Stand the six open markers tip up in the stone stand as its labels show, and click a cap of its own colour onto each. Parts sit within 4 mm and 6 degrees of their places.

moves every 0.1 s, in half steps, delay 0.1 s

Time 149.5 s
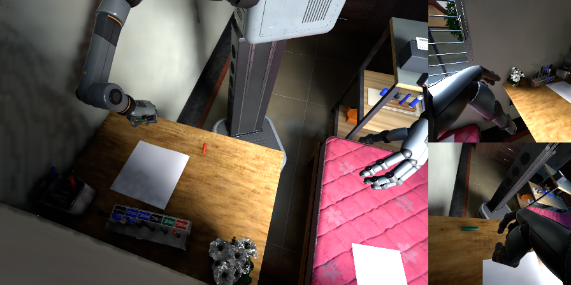C560 R434673372481598494577519561010t517528608i526565609m506544575r487540567e436587434 L590625309437577508534518592096t517513622i529394623m506393625r482393621e679573397

R494520543525474506500
R494524539525474506500
R496526528518480505500
R498526518511490502500
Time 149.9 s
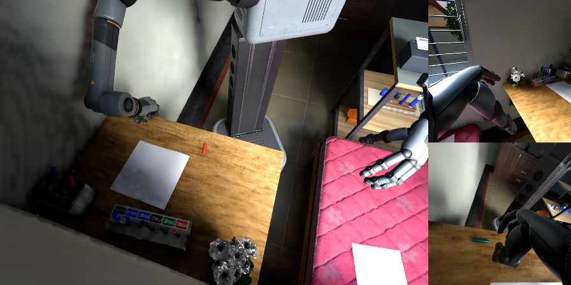C560 R433678382476597507562509578010t517528608i526565609m506544575r487540567e433584428 L590625309437577508534518592096t517513622i529394623m506393625r482393621e679573397

R499516509503496502500
hold
R502500501500500500500
hold
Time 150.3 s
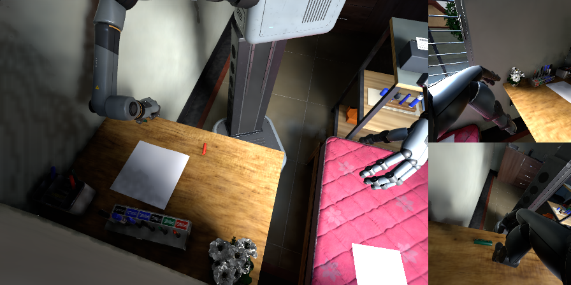C560 R432680383475596509559508580010t517528608i526565609m506544575r487540567e433585426 L590625309437577508534518592096t517513622i529394623m506393625r482393621e679573397

hold
hold
R485512505
R472526511e503514502
R480532509500498500500e504520500
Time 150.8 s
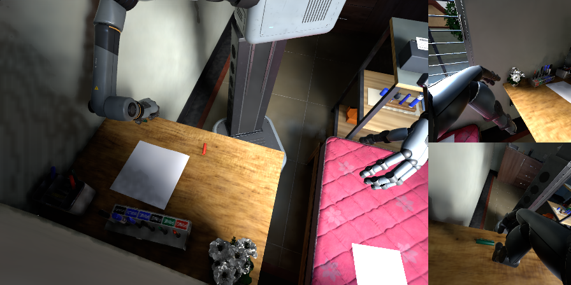C560 R430682384475596509559508580010t517528608i526565609m506544575r487540567e433585426 L591625309437577508534518592096t517513622i529394623m506393625r482393621e679573397

R493532503e505524496
R500530500e504522493
R501526498t501503500i500497500
R501520498t500505500i499495500
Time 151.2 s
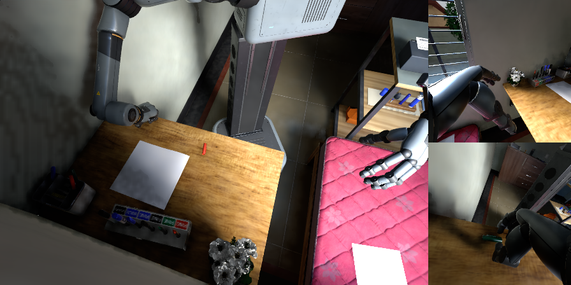C560 R429689385475596509559507580010t517528608i526564609m506544575r487540567e434590425 L590625309437577508534518592096t517513622i529394623m506393625r482393621e679573397

R500514500i499495500
Ri500495500
Ri500495500
Ri500495500
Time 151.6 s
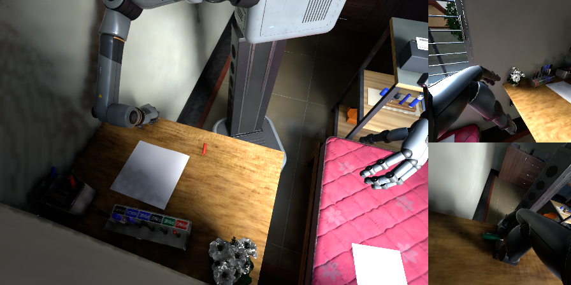C560 R429691385475596509559508580002t517532608i525558609m506544575r487540567e434592424 L591625309437577508534518592096t517513622i529394623m506393625r482393621e679573397

Rt500499499i500499499
Rt500501499i500499499m500500497r500500497
hold
R500502500t501503500i500497500m500500497r500500497
